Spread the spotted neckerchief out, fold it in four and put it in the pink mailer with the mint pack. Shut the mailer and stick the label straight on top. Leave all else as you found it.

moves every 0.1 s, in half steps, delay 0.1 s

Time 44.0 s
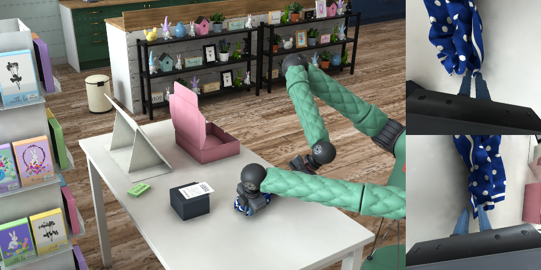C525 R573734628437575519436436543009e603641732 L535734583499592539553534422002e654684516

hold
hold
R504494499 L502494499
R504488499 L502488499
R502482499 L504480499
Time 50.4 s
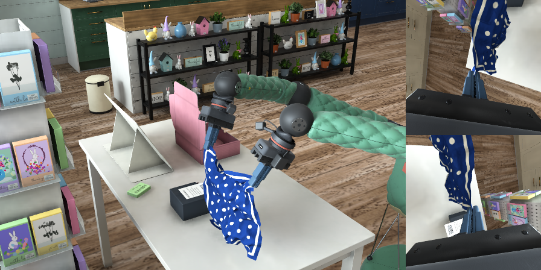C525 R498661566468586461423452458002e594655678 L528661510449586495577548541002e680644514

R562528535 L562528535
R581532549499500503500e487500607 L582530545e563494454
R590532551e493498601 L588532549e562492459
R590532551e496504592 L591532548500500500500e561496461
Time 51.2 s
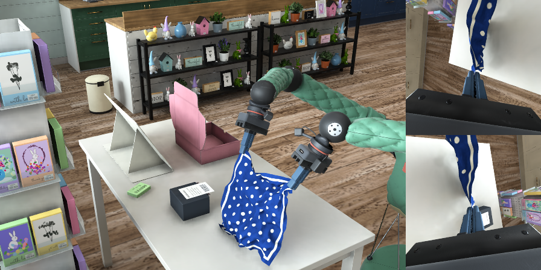C525 R528674582466585460424450459002e594651720 L558674527448585494576550541002e710638498

R592540550 L589540549e547504476
R587550547500498500500 L586548546500500500500e543508478
R584554546 L584556544e541510478
R581558543 L579560544e534512481
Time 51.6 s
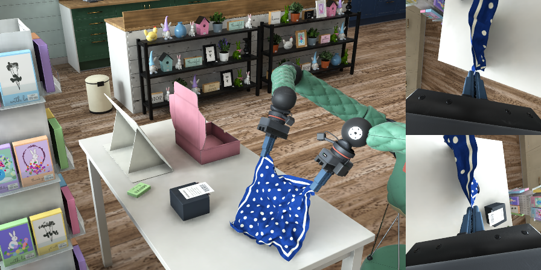C525 R550685594465584459425449459002e597651737 L580685538447584493576551541002e725638493

R576564540500500500500 L574562541500500500500e528512483
R572574540 L571572538e522516482
R567576537 L566576535500500500500e515516482
R562584535500500500500 L564584534e505538471
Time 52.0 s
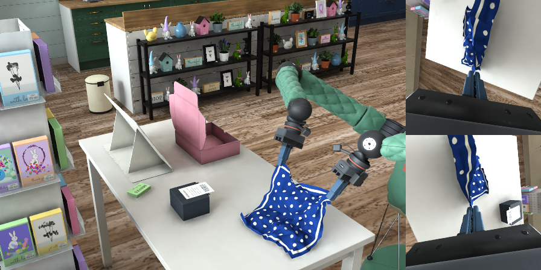C525 R566700603465584459425449459002e599655750 L596700547446584493576551541002e734639489

R556586530 L556586530501500502500e495556464
R550590526 L548590524e489548472
R543590522498500501500 L543590522e486532482
R533582519 L535582518498500501500e479536482
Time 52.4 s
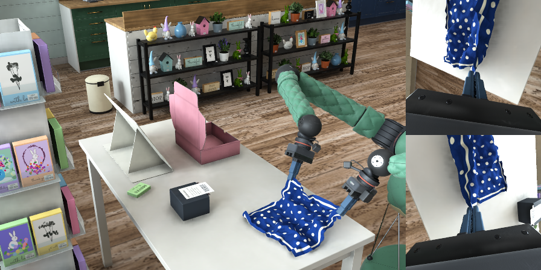C525 R577720609464584459425448459002e599660757 L607720553445584493575552541002e736648483

R524570515 L526568515e475556475
R518554509501498502500 L516554510e476552476
R513540506 L510540505e479532488
R508518504 L508518504e486512496
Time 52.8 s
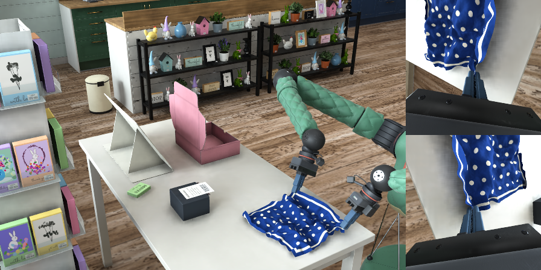C525 R582734612464583458426447459002e597666759 L612734556445583493575553540002e733657478

Le491504499
hold
hold
hold
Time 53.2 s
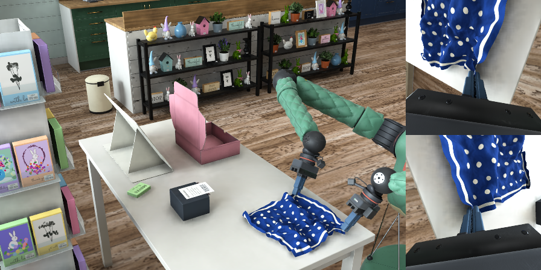C525 R582736612464583458426447459002e596667759 L613736556445583493575553540002e732658477

hold
hold
R501498502
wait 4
R500496500500500500512 L501498502500500500512
hold
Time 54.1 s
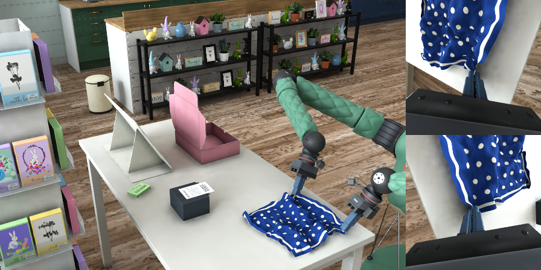C525 R582736612464583458426447459002e596667759 L613736556445583493575553540002e732658477

R503498501
R503498501
R503496501 L503494501
R506470506 L509470501
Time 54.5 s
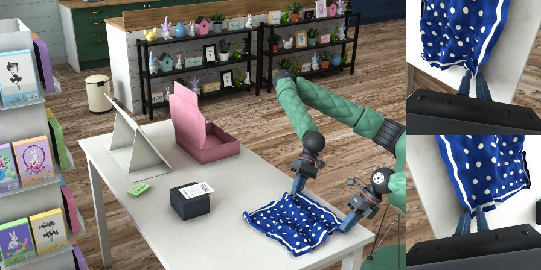C525 R582736612464583458426447459014e596667759 L613736556445583493575553540014e732658477

R511436513501500497500 L517436501502500499500
R488418502505500488500 L494418489508500491500e515482508
R454418481509500476500 L458418474514502479500e483482514
R424430461514498466500 L424430461520502470500e449492517
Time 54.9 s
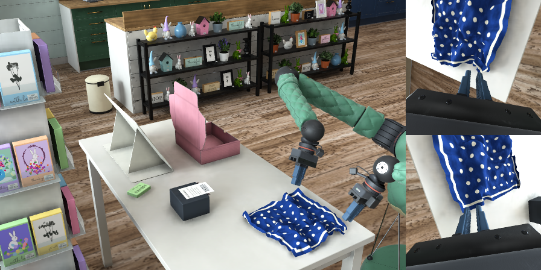C525 R580723612469586460422453458014e598664760 L612723554449586496577547542014e737656478

R410442449515498462500 L407442454522502465500e424502518
R404454445512498465500 L400454451522502470500e408508521
R399460440509498470500 L395460450519502475500e399512526
R396476439508500479500 L391476449515500482500e394518530
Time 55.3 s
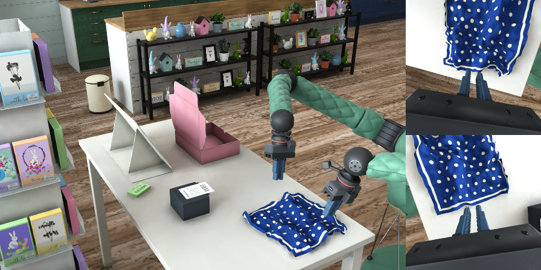C525 R560711601495595470414480453014e593662743 L591711544471595512586520546014e723655482

R393490436506500485500 L387488449511500488500e391526533
R395496437503500489500 L388496448508500491500e392530537
R397496441501500491500 L391498449508500491500e390534542
R410498449502502493500 L406498457506500494500e400532543
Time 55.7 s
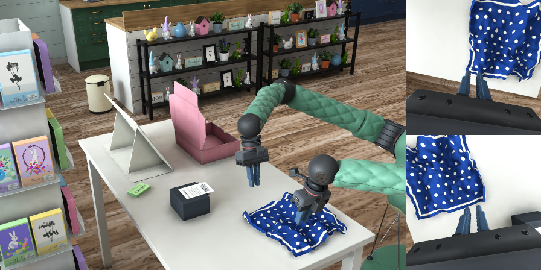C525 R536709586508596473413494452014e587665719 L566709532482596521588506547014e702658488

R425498457502502493500 L421496465503500497500
R440498465503500495500 L438496472503498497500
R453496473501500497500 L451498478503498497500
R472498486 L471496488
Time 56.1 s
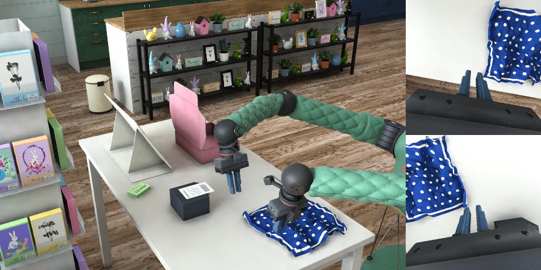C525 R521709576514596475412500452014e584670697 L549709524486596526588500547014e685663496

L491496499498500501500
hold
R503496503500500500500
hold
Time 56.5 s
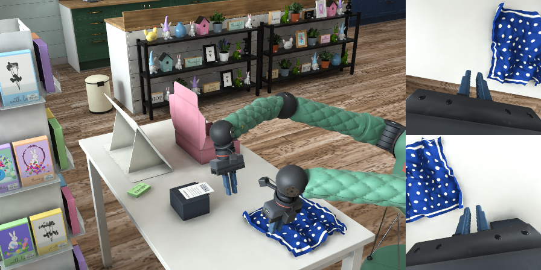C525 R518709575514596475412500452014e584671692 L547709523486596526588500547014e682665498

hold
hold
hold
hold
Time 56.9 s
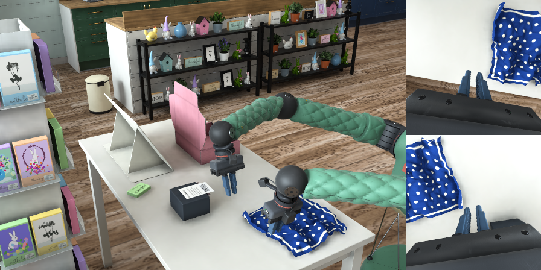C525 R518709575514596475412500452014e584671692 L547710522486596526588500547014e682665498

R501498504
R501498504 L501496502
hold
hold
R517520507508500504522 L522520510492500496522
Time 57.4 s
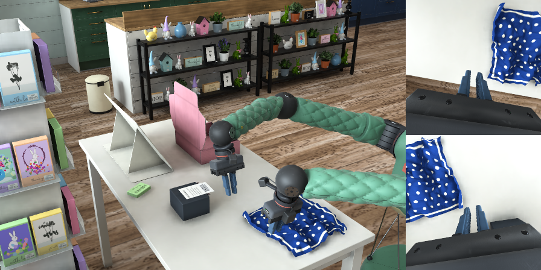C525 R518710575514596475412500452014e584671692 L547709522486596526588500547014e682665498

R533544512516500510500 L545544517482500491500
R543558516521500512500 L557558521477500488500e506492500
R548564518523500513500 L563564526477500487500e505490503
R545564517523500512500 L561564524477500488500e499496503
